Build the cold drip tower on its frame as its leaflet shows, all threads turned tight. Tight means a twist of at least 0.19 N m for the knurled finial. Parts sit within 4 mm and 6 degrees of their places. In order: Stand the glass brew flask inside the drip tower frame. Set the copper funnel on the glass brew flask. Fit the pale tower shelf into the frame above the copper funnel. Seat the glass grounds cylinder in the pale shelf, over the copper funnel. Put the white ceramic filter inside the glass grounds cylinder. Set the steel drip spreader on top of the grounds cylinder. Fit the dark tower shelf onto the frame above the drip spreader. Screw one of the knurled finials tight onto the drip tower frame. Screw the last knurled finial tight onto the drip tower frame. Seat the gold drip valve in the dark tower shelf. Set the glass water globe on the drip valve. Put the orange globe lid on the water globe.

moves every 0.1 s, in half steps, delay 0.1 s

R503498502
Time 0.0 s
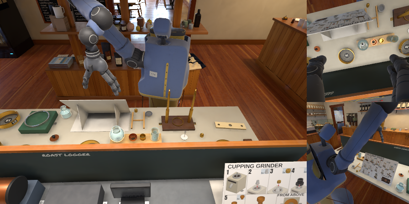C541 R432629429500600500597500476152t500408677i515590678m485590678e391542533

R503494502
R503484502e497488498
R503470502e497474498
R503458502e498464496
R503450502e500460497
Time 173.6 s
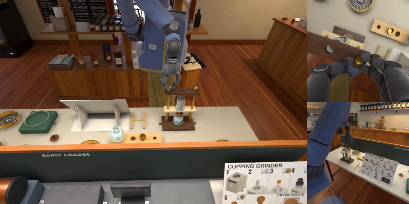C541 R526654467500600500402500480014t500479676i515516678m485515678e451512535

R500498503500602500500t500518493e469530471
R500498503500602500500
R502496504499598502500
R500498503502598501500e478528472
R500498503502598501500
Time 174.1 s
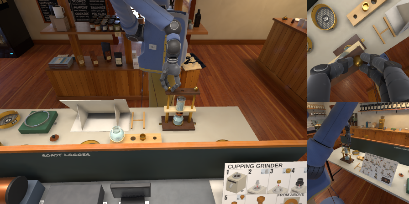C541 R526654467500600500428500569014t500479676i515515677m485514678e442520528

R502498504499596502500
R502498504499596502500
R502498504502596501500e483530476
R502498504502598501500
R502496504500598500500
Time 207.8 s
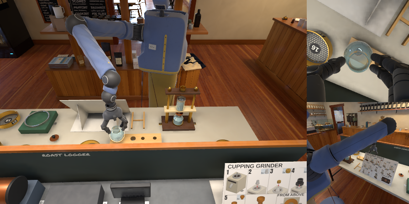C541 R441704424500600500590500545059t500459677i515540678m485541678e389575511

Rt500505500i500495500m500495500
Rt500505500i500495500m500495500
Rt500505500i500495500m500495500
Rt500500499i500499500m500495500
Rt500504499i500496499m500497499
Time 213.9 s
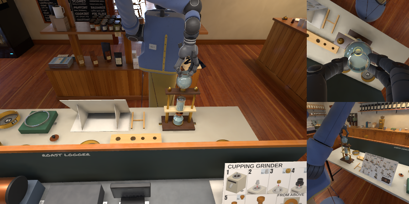C541 R546628467500600500589500545044t500466676i515533678m485533678e452520526

hold
R503500502t500510498i500492498m500492498
Rt500501500i500499500m500499500
R503500502500498500500t500498500i500501500m500501500
R503494502t500497500i500503500m500503500
R502470501t500497500i500504500m500504500
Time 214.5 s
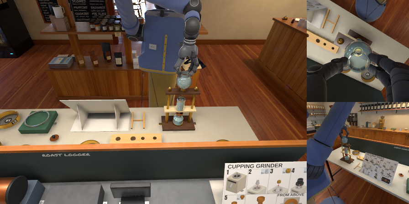C541 R546628467500600500589500546047t500465676i515534678m485534678e451520526

R497440500t500493500i500507500m500507500e509472529
R474420499e496460544
R445420495
R413464488
R392510480
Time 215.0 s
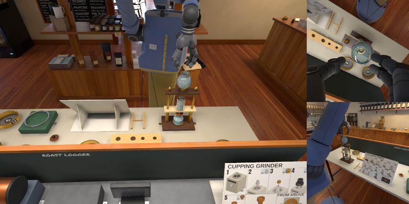C541 R540613466500600500589500546061t500457676i515541678m485541678e449512534

R383534479e418512502
R384536480e421512505
R391536485e422516507
R393536486e428520506
R391534485e429520507
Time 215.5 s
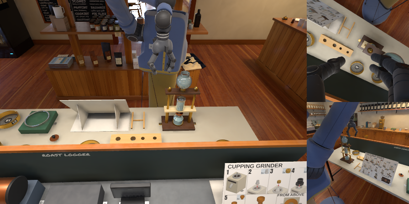C541 R508621460501600500589499546062t500457676i515542678m485541678e425515537

R388536483e431520508
R388536483e434522510
R387538480e437524510
R389536481e442524510
R389536484e443524512
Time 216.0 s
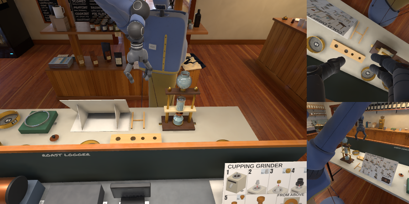C541 R475632455501600500589499546062t500457676i515542678m485541678e405521540

R389536484e444526510
R389534481e447528509
R389534481e442538506
R391536482e432554499
R388538483
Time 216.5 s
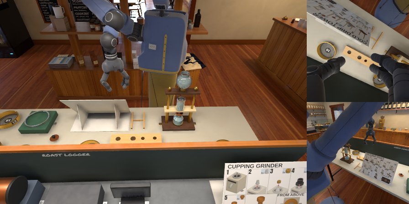C541 R443642449501600500589499546062t500457676i515542678m485541678e389529544

R388536483
R391534482
R391534482499502502500
R391534482e454552500
R388536483e455554498
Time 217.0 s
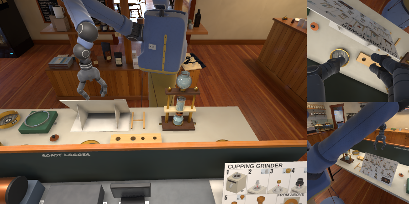C541 R411653444501600501589499546062t500457676i515542678m485541678e374540546

R388536483e468542497
R391534482e477534494
R391534482e474544492
R389536481e468560487
R387536480
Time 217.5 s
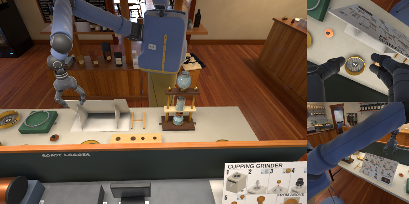C541 R379664438501600501589499545062t500457676i515542678m485541678e364552546

R389538481
R395544483498500503500
R399554483e482572473
R411568484
R419586487
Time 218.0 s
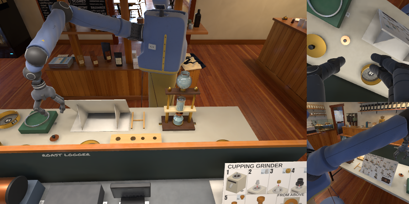C541 R348677433501600501589499546062t500457676i515542678m485541678e359567541

R438596488
R454604492
R473604493e488594475
R486600495e484606481
R496578499
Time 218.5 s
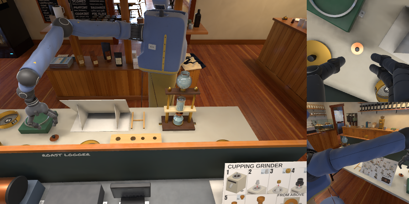C541 R331705430500600501589499546062t500457676i515542678m485541678e356587534

R500552503
R506520502
hold
R504496501
hold
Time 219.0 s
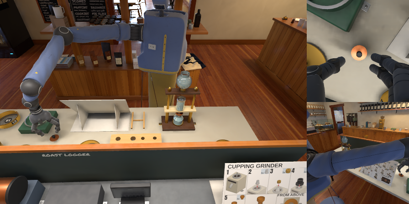C541 R330719430500600500589500545062t500457676i515542678m485541678e354597533

R503500502t500504500i500496500m500496500
R502514504t500512500i500488500m500488500e500532493
R503530507500502500500i500488500e496548495
R501542508t500503500i500498500m500498500
R502544504t500505499i500496499m500496499
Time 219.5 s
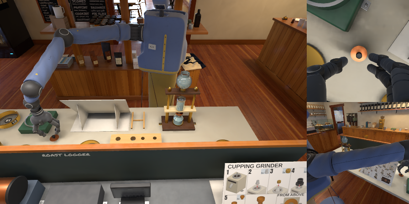C541 R330723430500600500589500545045t500466677i515533678m485533678e353602533

R503534500t500503500i500497500m500497500
R503524502t500506499i500495499m500495499
R502508504t500512497i500490498m500491498
R502500504t500501500i500498500m500499500
Rt500503500i500497500m500497500
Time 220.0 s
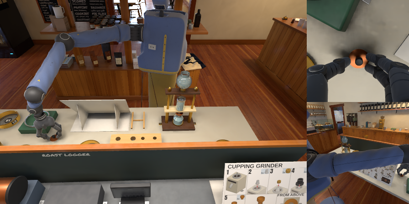C541 R330732430500600500589500545033t500472675i515528677m485528677e353608532

Rt500495502i500503501m500503501
Rt500501501i500498501m500498501
Rt500503501i500497501m500497501
hold
Rt500504500i500495500m500496500
Rt500505500i500495500m500495500
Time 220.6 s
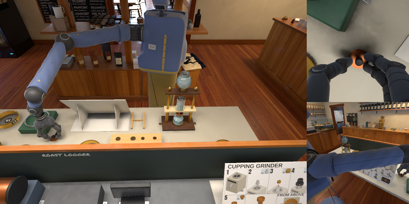C541 R330732430500600500589500545025t500476677i515523678m485524678e352608533

Rt500505500i500495500m500495500
Rt500505500i500495500m500495500
Rt500505500i500495500m500495500
Rt500505500i500495500m500495500
Rt500502500i500495500m500495500
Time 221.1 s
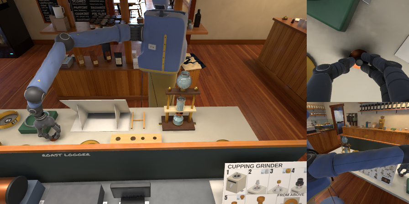C541 R330732430500600500589500545011t500483677i515517678m485517678e352608533

Rt500499500i500500499m500495500
Rt500502499i500497499m500499500
Rt500507498i500495498m500498499
Rt500510497i500494498m500497498
R502492501
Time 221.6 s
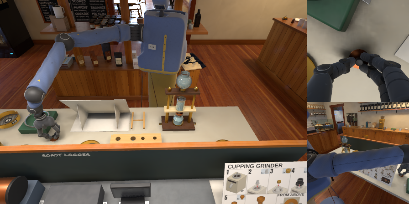C541 R330732430500600500589500545008t500484677i515515678m485514678e352608533

R502466501t500507497i500493498m500496498
R503434502
R505400503
R511380505t500507497i500492497m500495498
R521376505t500509497m500494498
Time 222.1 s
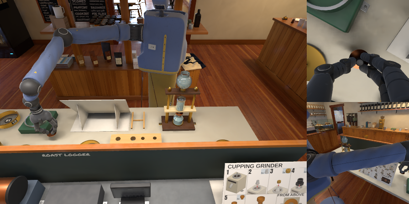C541 R330716430500600500589500545007t500485676i515516679m485514678e351601535

R535378505t500509496i500491496e513440502
R553384508i500491497e513440506
R568392511t500509496e513442509
R583408517e519434508
R598418517e520438507
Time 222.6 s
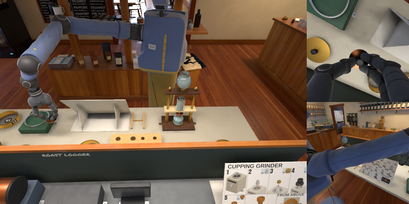C541 R343685432500600499590501545007t500485676i515515678m485514678e352582541

R608430520e518448505
R616444520e523446502
R618454519e524456497
R619456518e522466496
R620456520e532452496
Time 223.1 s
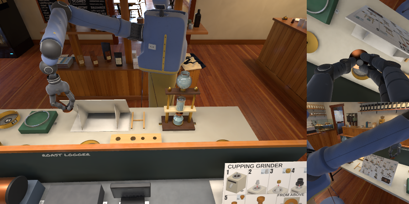C541 R373669438499600499590501545007t500486676i515515678m485514678e356565545

R620456520e535452492
R622454522e531468487
R622456522e532472486
R618458519e546454486
R621456519e549452486
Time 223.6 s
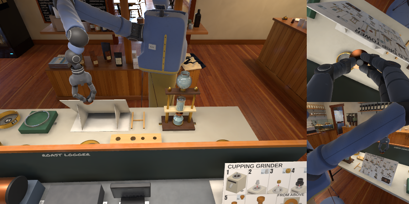C541 R405657443499600499590501544007t500486676i515515678m485514678e364552545

R622456522e544466482
R622458522e541476480
R618458519e550468481
R618456519e564450486
R620456520e564454486
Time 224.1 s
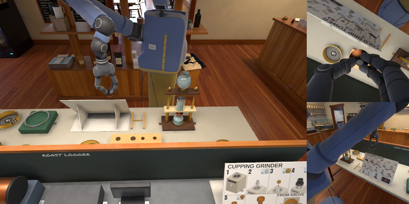C541 R437646448499600499590501545007t500486676i515515678m485514678e378540541

R622454522
R619458522
R616458520e558480477
R616458520e565474480
R620456520e581456493
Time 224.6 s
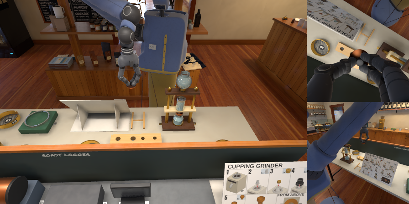C541 R469635454499600499590501544007t500486676i515515678m485514678e396529537

R620456520e586456496
R619454522e576472489
R617456521e570482483
R616458520e575484484
R616460520e578486486
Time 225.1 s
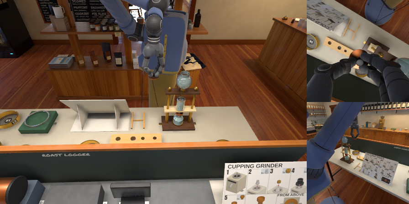C541 R502623460500600500590501545007t500486676i515515678m485514678e419519535

R617458521
R617456521
R617458521
R613468520e589490494
R599482518
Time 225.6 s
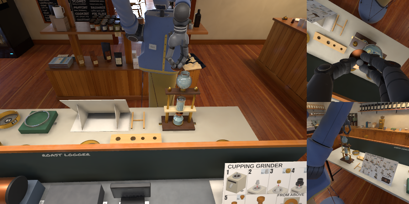C541 R534612465500600500590500545007t500486676i515515678m485514678e442514533

R565506511
R528524505
R504522501
R499510502
Rt500507497m500495498
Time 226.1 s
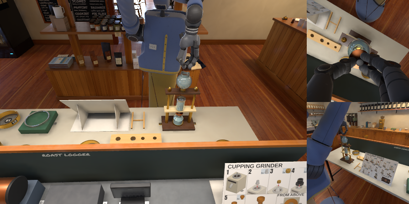C541 R546615466500600500590500545007t500486676i515515678m485514678e453516531

Rt500506498i500492497m500496499
hold
hold
Ri500493497
R502502501502498501500
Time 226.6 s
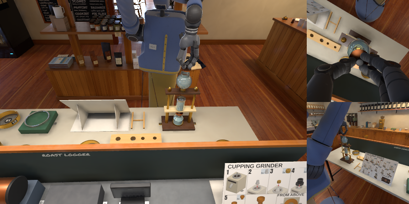C541 R546615467500600500590500545007t500485677i515515678m485514678e453516530

R500506503
R500508503
R502508501
R502508501
R502510501
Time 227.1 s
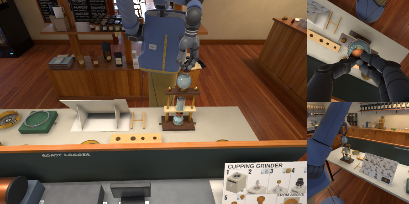C541 R546617467500600500589500545007t500485677i515515678m485514678e453517529

R503510502
R502508504
R500508503
R502508501
R503508502
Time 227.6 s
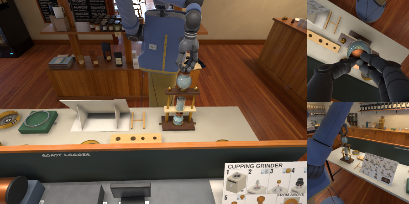C541 R545620467500600500589500545007t500485677i515515678m485514678e452518528

R503506502
R503504502
R503504502
hold
R503498502
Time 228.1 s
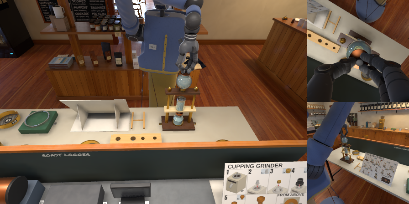C541 R546622467500600500589500545007t500485677i515515678m485513678e452519527

R502498501t500508497i500492498m500495498
hold
Ri500492497
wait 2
Ri500493497m500496498
R500498503t500504499i500497499m500498499
Rt500499500i500500501m500501500
Rt500498500i500501500m500502500
R503494502t500497500i500503500m500503500
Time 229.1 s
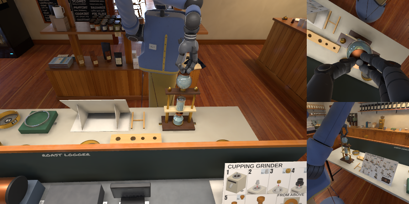C541 R545622467500600500589500545008t500484677i515516679m485514678e451519527

R503474502t500496500i500504500m500504500
R503452507t500492500i500509500m500509500
R500436524t500484499i500516499m500516500e507458546
R496434548t500478499i500521499m500522500e501444564
R489458578t500483500e473462549
